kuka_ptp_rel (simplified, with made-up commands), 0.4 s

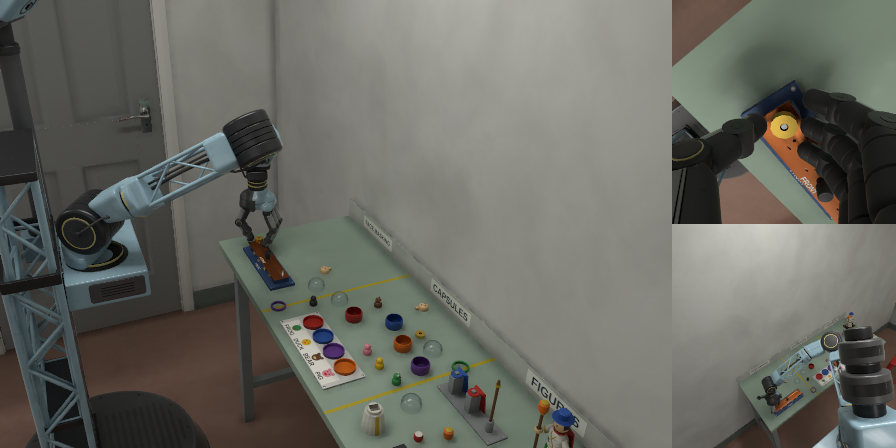R joints 33 58 72 122 111 -60 -68, 569 187 56, 0 -1 -100, 83 -56 0, 33, tips 0 -29 176, 30 26 178, 0 27 178, -30 27 178. Torso joints 461. Base. Camera 14 -1658 1138, 36 80 -47, 92 -40 2

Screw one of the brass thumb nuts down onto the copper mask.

PTP_REL {A1 1.66, A2 3.98, A3 3.40, A4 0.22, A5 -3.14, A6 -3.96, A7 -35.27}
GRIP(33.1)
